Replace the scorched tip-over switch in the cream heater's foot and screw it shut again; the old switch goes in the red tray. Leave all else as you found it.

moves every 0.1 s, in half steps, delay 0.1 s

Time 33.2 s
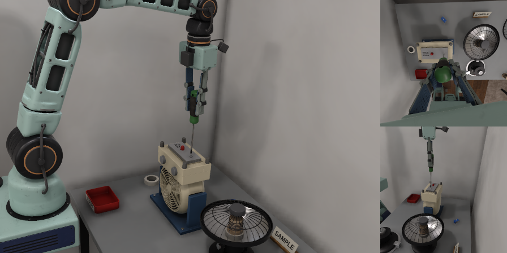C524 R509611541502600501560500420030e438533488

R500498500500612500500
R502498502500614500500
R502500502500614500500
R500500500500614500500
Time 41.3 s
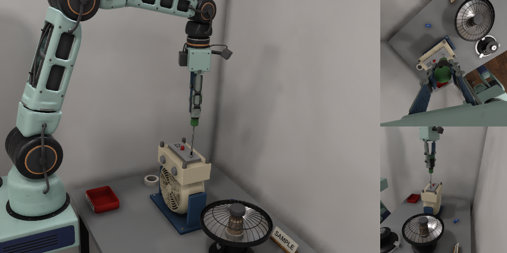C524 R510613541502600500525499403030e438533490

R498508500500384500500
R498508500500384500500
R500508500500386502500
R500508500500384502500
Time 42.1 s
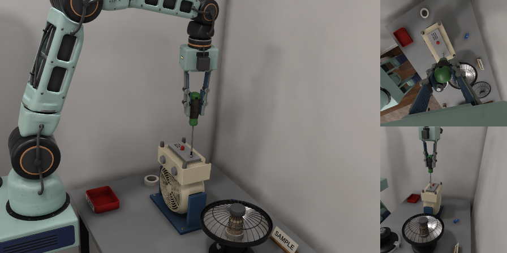C524 R510613541500600502592499540030e440533487

R500508500500384502500
R502508498500384502500
R502508500500384500500
R500506500500392500500
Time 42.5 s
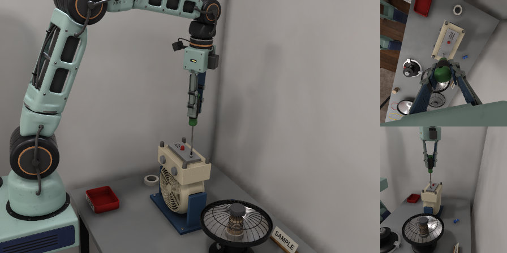C524 R510613541498600501528500596030e442534486

R500496500500434500500
R500486500500482500500
R500484500500544500500
R498492500500590500500
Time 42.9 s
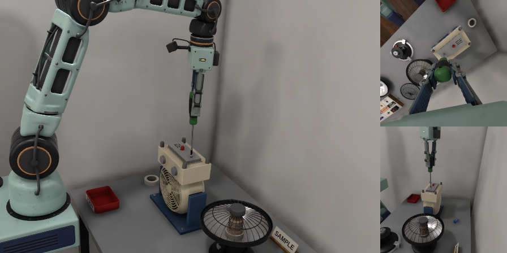C524 R510611541498600500496500600030e443534486

R498498500500608500500
R498500502500612500500
R500500500500614500500
R500500500500614502500
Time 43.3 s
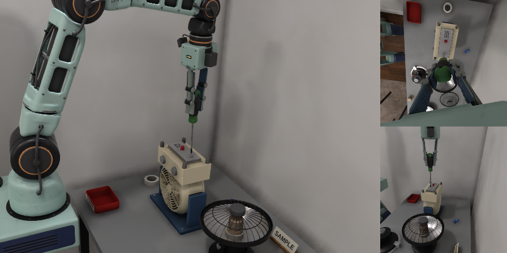C524 R509611541499600502570499571030e441533486

R500500502500612502500
R500500502500614500500
R500498502500612500500
R500498500500616500500
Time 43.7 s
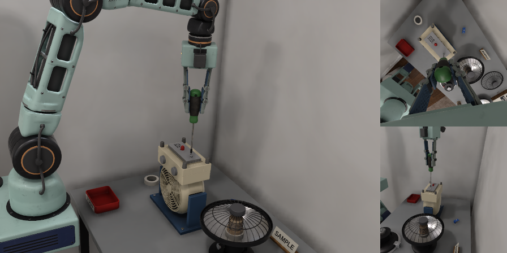C524 R510611541500600502600500505030e439533487

R500500500500614500500
R500500500500614502500
R500500500500614502500
R502502500500612500500
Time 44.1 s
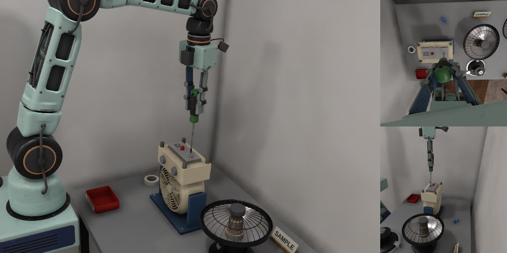C524 R509610541501600501560500420030e438533488

R500500500500614500500
R500498500500616500500
R502500500500614500500
R502500500500614500500
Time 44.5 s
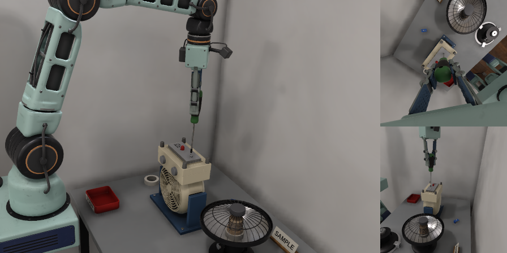C524 R510610541502600500478500402030e437533490

R500500500500616500500
R500498500500616500500
R500500500500614500500
R500500498500604500500
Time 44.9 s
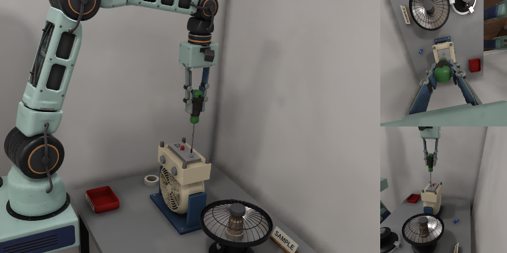C524 R510610541501600499416500445030e437533492

R500500498500566500500
R500500500
R500500502500504500500
hold
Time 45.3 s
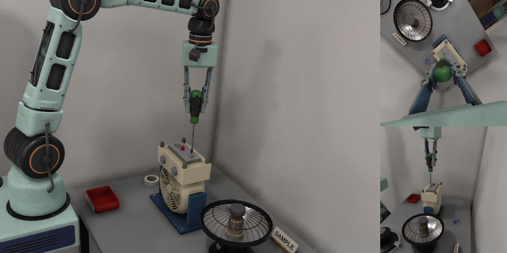C524 R510611541500600498400500493030e437534493

hold
R498504498
R499508496
R498514498
